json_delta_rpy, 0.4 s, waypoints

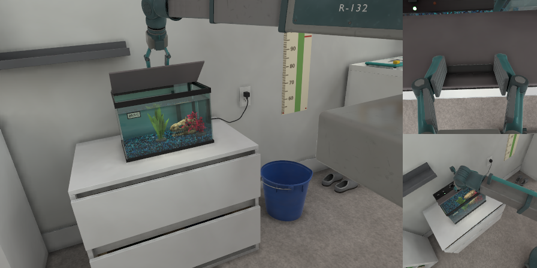R 896 321 938, 49 -1 -87, 0 -100 0, 60. Camera -176 530 1061, 88 -30 -37, -35 -93 -8

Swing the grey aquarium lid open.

{"arm": {"position": {"x": 72.6, "y": -5.9, "z": 40.0}, "rotation": {"roll": 0.2, "pitch": 19.6, "yaw": -0.4}, "grip": 0.55}}
